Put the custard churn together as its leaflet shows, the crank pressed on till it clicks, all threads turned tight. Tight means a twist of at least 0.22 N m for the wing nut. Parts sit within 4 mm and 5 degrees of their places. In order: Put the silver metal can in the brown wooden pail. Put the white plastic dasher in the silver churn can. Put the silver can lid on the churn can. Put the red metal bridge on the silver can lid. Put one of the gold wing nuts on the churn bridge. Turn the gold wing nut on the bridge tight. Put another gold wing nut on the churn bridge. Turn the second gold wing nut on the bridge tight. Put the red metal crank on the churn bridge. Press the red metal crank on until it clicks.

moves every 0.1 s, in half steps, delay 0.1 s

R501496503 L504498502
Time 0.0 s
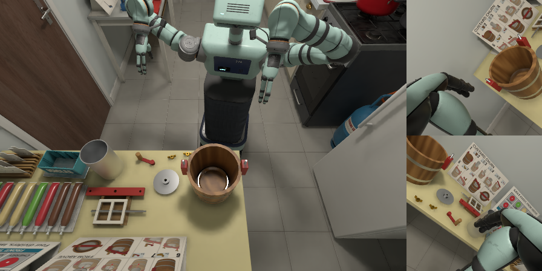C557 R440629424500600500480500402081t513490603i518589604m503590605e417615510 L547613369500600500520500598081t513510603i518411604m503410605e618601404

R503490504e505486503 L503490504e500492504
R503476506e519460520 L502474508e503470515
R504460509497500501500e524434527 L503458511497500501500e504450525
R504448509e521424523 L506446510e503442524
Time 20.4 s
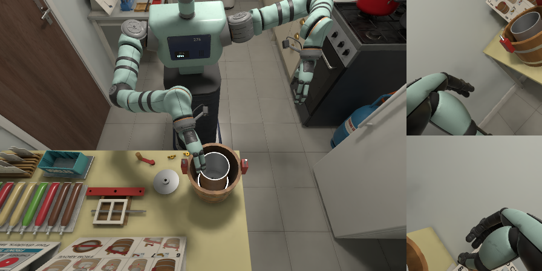C557 R493634310512591460528458413018t513524605i518554605m503554605e421631382 L580627380500600499507501600081t513510603i518411604m503410605e612592472

B524448535
B521453531
B518459528
B515466523
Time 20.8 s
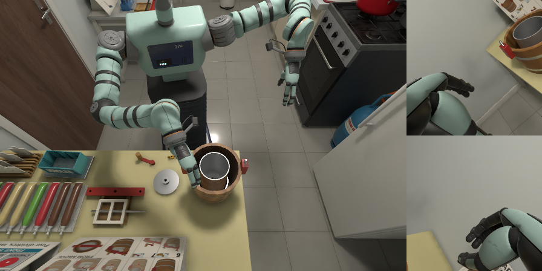C557 R490634300517591462537458417018t513524605i518554605m503554605e411631363 L569627378500600499497501600081t513510603i518411604m503410605e590592473

B512474517
B508482512
B504491506
hold
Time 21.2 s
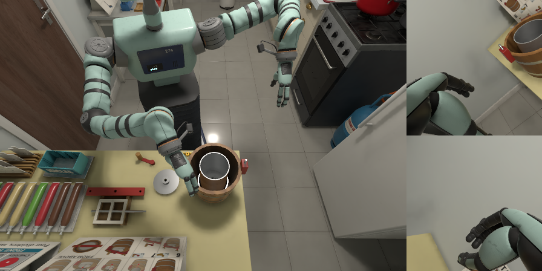C557 R489634295519591463541458419018t513524605i518554605m503554605e406631353 L563627377500600500492500600081t513510603i518411604m503410605e579592473

hold
hold
hold
hold
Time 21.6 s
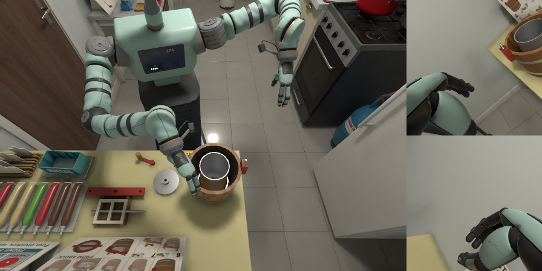C557 R490634296518591462541458419018t513524605i518554605m503554605e406631353 L565627378500600499492501600081t513510603i518411604m503410605e578592473

R487488499501502503500t500497500i500503500m500504500
R477482501500504504500t500496500i500504500
R455498503500508509500
R431520501500512516500
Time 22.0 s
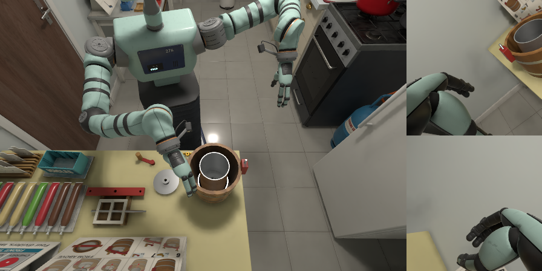C557 R486632295515591462540459418023t513522605i518557605m503557605e405630352 L564627377500600499492501600081t513510603i518411604m503410605e578592473

R408538497503518524500
R393550496504522530500
R390556497506526535500
R393560496507530541500e468514505
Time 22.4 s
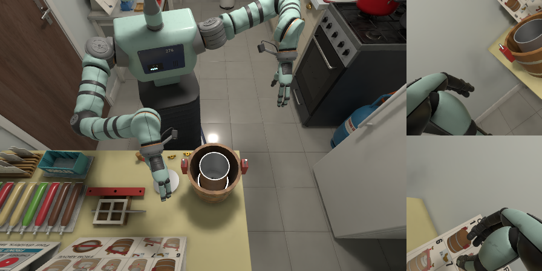C557 R465642294493593463535468412025t513520605i518558605m503558605e395634353 L564627377500600499492501600081t513510603i518411604m503410605e579592473

R395568495509532542500e477514505
R401574493512532541500
R414586494512530541500
R429600495513530539500
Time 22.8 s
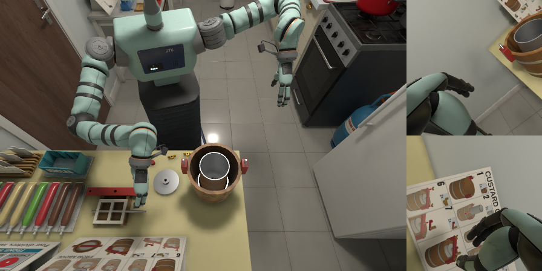C557 R443657293458588476521483404025t513520605i518558605m503558605e388638354 L564627378500600499492501600081t513510603i518411604m503410605e578592473

R451610498513528535500
R473614499513524530500e550530509
R488602500510518524500
R496582500506514517500
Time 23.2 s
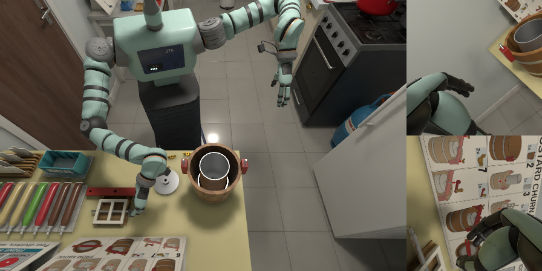C557 R433682293435576495504497400025t513520605i518558605m503558605e394646357 L564627377500600499492501600081t513510603i518411604m503410605e579592473

R499562502504508509500
R499540502503504504500
R499520502501502503500
hold
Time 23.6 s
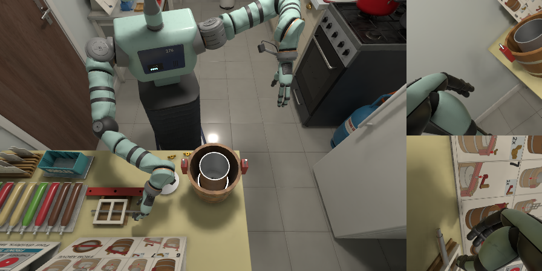C557 R433694293429571501498500400025t513520605i518558605m503558605e403650359 L564627377500600499492501600081t513510603i518411604m503410605e578592473

hold
R496496503
hold
R496500503
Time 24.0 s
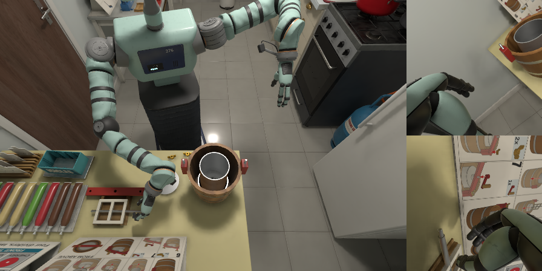C557 R433694293429571501498500400025t513520605i518558605m503558605e404650359 L564627377500600499492501600081t513510603i518411604m503410605e578592473

R495512502
R490524501501500498500
R490534501
R495538502t500505500i500498500m500497500
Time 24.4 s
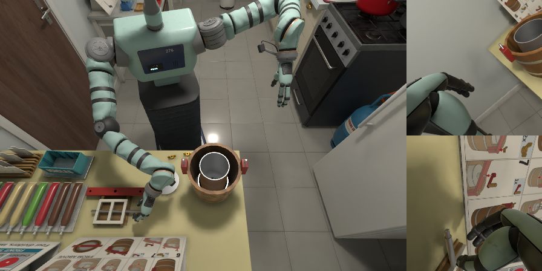C557 R432698293430571501498500400025t513520605i518558605m503558605e404651359 L564627377500600499492501600081t513510603i518411604m503410605e579592473

R496532503t500507500i500496500m500495500
R498522504i500496500m500495500
Rt500506500i500495500m500494500
Rt500505500i500495500m500494500
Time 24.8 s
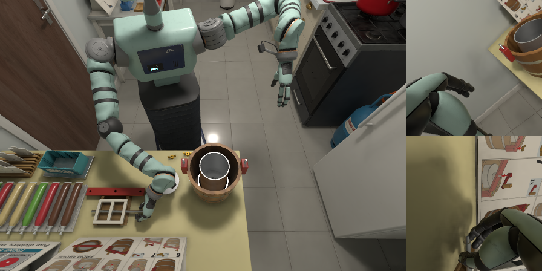C557 R432705293429571501498500400015t513526605i518555605m503553605e406653361 L564627377500600499492501600081t513510603i518411604m503410605e579592473

R496498503t500505500i500495500m500494500
Rt500505500i500495500m500494500
Rt500501500i500495500m500499500
Ri500495500
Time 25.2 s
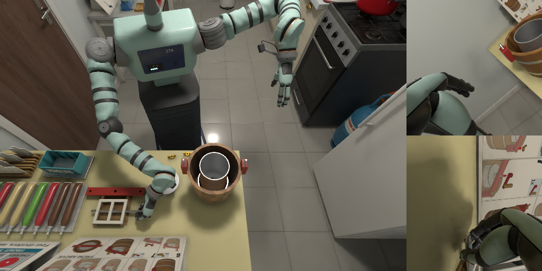C557 R431705293430571501499500400006t513530605i518549605m503548606e406653361 L564627377500600499492501600081t513510603i518411604m503410605e579592473

Rt500504499i500499500m500497499
Rt500509497i499498498m500496498
Ri499498499
hold
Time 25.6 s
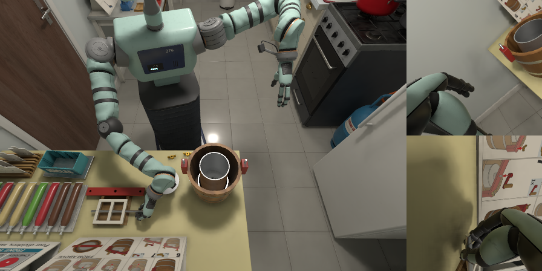C557 R431705293430571501498500400005t513531605i518548605m503548606e406653361 L564627377500600499492501600081t513510603i518411604m503410605e579592473

Rt500506498i500497499
hold
R499494502
R497488501500500496500
R496478503500500488500
R492466502499502481500e460488489
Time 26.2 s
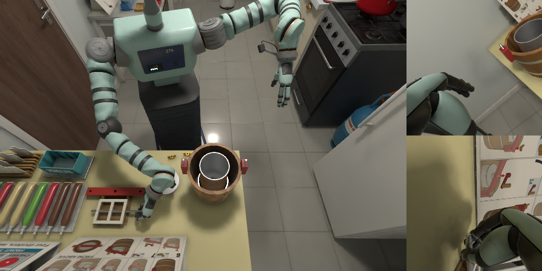C557 R431704293431573501499500400004t513531605i518548605m503548606e405653360 L564627377500600499492501600081t513510603i518411604m503410605e578592473

R487456502500502475500t501507498e448484487
R483444502500500466500t501508498i500497499m500496499
R478434502499500461500i500496499
R470432501500500459500
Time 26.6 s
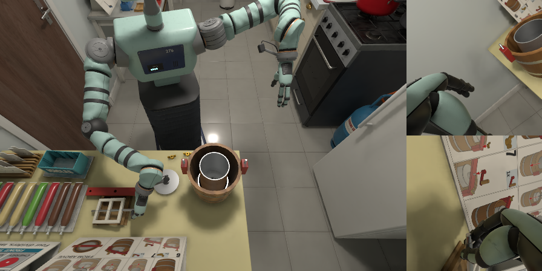C557 R430695293449586501499500400004t513531605i518548605m503548606e392650358 L564627377500600499492501600081t513510603i518411604m503410605e578592473

R464432503501500457500
R460434503500502454500
R453438502500502454500
R449440502501500457500
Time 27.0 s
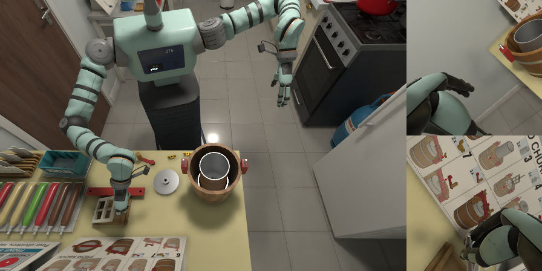C557 R423681293480598500498500400004t513531605i518547605m503548606e374647360 L564627377500600499492501600081t513510603i518411604m503410605e578592473

R446442502501500457500
R442446502500500454500
R437450502500500454500
R435452503499502456500
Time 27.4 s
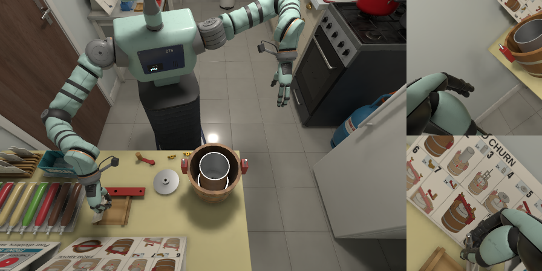C557 R412669293513599500499500400004t513531605i518547605m503548606e356644367 L564627377500600499492501600081t513510603i518411604m503410605e579592473

R435456503499502456500
R432458504501500457500
R430460503500500459500
R436460501498500462500
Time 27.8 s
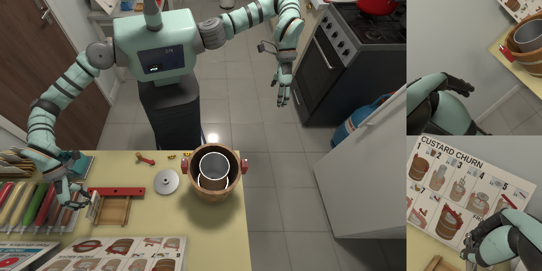C557 R398660294544590499498500400004t513531605i518547605m503548606e343642377 L564627377500600499492501600081t513510603i518411604m503410605e579592473

R443464503499500465500
R452470503500500470500
R460474503499500477500
R470480501501500482500
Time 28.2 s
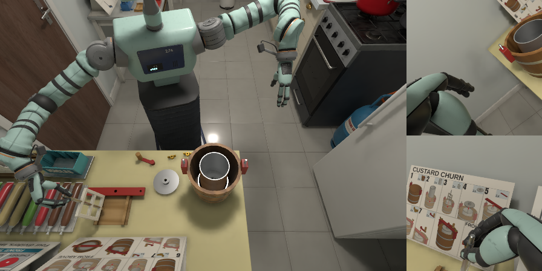C557 R387653294565576498498500400003t513531605i518547605m503548606e337643384 L564627377500600499492501600081t513510603i518411604m503410605e579592473

R478484502500500488500
R489490503499500493500
hold
hold
